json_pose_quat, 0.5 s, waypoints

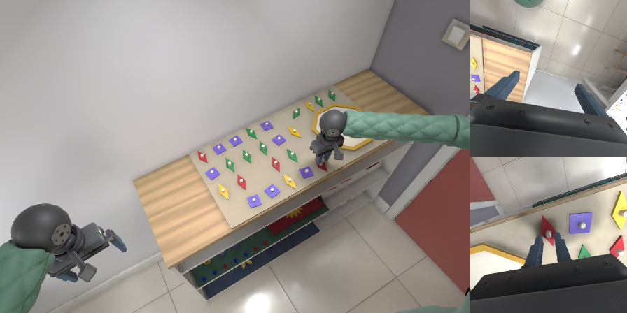R 643 -385 50, 0 0 -100, 15 99 0, 23. L 626 396 323, 0 0 -100, 0 100 0, 110. Base. Camera 264 186 990, 51 -26 -82, -55 -83 -8
{"right": {"position": [0.643, -0.385, 0.050], "rotation": [0.001, 0.075, 0.997, 0.000], "gripper": 0.023}, "left": {"position": [0.626, 0.396, 0.323], "rotation": [0.001, 0.000, -1.000, 0.000], "gripper": 0.110}, "base": [0.000, 0.000, 0.000]}

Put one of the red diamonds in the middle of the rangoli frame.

{"right": {"position": [0.642, -0.385, 0.028], "rotation": [0.000, 0.073, 0.997, -0.003]}, "left": {"position": [0.626, 0.396, 0.324], "rotation": [0.001, 0.000, -1.000, 0.001]}}
